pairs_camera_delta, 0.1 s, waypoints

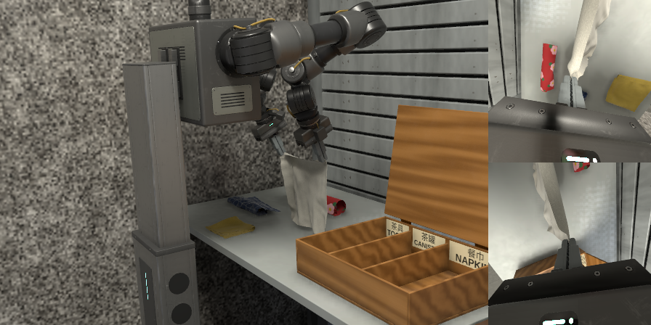R 241 -16 1754, 36 81 46, 78 -53 34, 2. L 128 -39 1962, 45 84 29, -77 53 -34, 2. Base. Camera 639, -6 -98 -21

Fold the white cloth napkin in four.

R: position x=+0 y=+0 z=+0 grip=-1 | L: grip=-2 | base forward=+0 left=+0 turn_left=+0.0
